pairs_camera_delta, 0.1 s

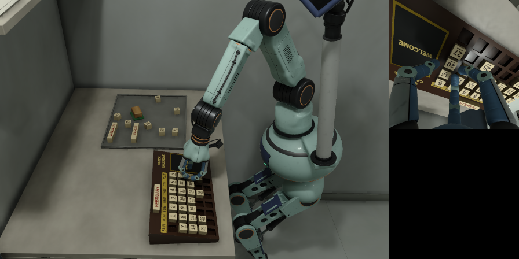R -16 154 1277, -21 79 58, 2 59 -81, 31, tips 0 -41 148, 12 11 148, -10 8 148. Base. Camera 960, 2 -80 -60

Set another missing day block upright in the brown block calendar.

position x=-6 y=-17 z=+0 rotation rx=+0.0 ry=+0.4 rz=+0.2 grip=-1 thumb thumb_x=+0 thumb_y=+1 thumb_z=-1 index index_x=+0 index_y=-2 index_z=-1 middle middle_x=-1 middle_y=+0 middle_z=-1 | base forward=+0 left=+0 turn_left=+0.0
